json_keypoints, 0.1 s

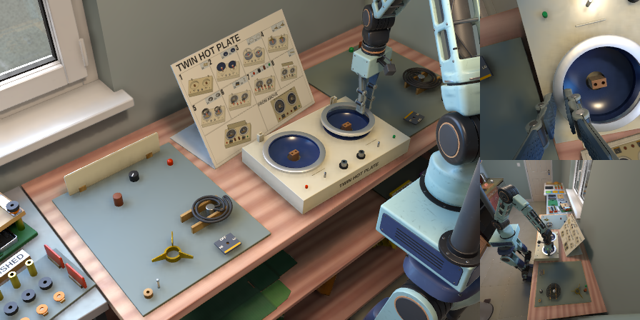R 449 -205 98, 0 0 -100, 0 100 0, 15. Base. Camera -361 915 1085, 58 -47 -67, -64 -77 -1
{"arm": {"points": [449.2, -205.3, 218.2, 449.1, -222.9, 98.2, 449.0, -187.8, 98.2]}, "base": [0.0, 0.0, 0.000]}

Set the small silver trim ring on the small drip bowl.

{"arm": {"points": [449.6, -204.9, 216.4, 449.5, -214.7, 96.4, 449.5, -194.7, 96.4]}, "base": [-0.1, 0.1, 0.000]}
